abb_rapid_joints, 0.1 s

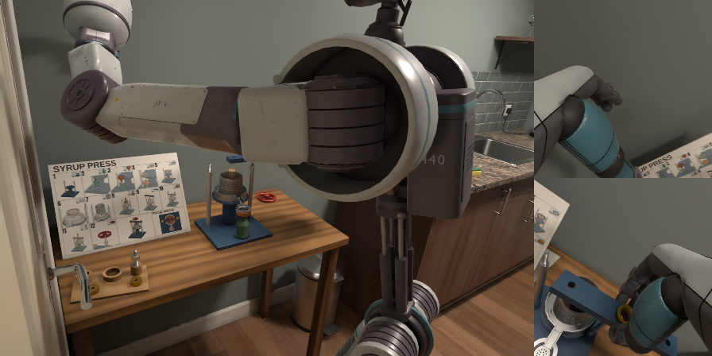R joints 45 62 -35 134 37 -97 70, 554 -302 306, 0 0 -100, 94 -35 0, 28, tips 22 31 153, 30 80 154, 6 80 155. L joints 92 12 -34 73 43 -100 15, 862 46 617, -1 1 -100, -94 33 1, 119, tips 21 14 152, 30 -130 154, 6 -130 154. Torso joints 546. Base. Camera -184 685 705, 52 -77 -37, -80 -59 8
T_ROB_R: MoveAbsJ [44.9,61.6,-35.2,134.2,36.8,-96.5,70.4], vmax, fine, tool0;
T_ROB_R: g_MoveTo 28.4;
T_ROB_R: Set_thumb [21.9,31.0,152.8];
T_ROB_R: Set_index [29.7,79.7,154.2];
T_ROB_R: Set_middle [6.0,79.9,154.7];
T_ROB_L: MoveAbsJ [91.6,12.4,-34.2,72.8,42.8,-99.9,14.8], vmax, fine, tool0;
T_ROB_L: g_MoveTo 119.0;
T_ROB_L: Set_thumb [21.4,13.5,151.9];
T_ROB_L: Set_index [29.9,-129.6,153.6];
T_ROB_L: Set_middle [5.8,-130.1,154.5];
Set_torso [546.2];
Set_base [0.0,0.0,0.0];

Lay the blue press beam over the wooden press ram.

T_ROB_R: MoveAbsJ [51.3,54.2,-38.0,129.2,35.0,-101.0,67.9], vmax, fine, tool0;
T_ROB_R: g_MoveTo 13.8;
T_ROB_R: Set_thumb [23.6,53.2,146.8];
T_ROB_R: Set_index [29.9,65.6,149.3];
T_ROB_R: Set_middle [6.0,71.6,151.4];
T_ROB_L: MoveAbsJ [91.6,12.5,-34.1,73.0,42.8,-99.9,14.9], vmax, fine, tool0;
T_ROB_L: Set_thumb [21.3,13.5,151.9];
Set_base [0.1,0.0,0.0];
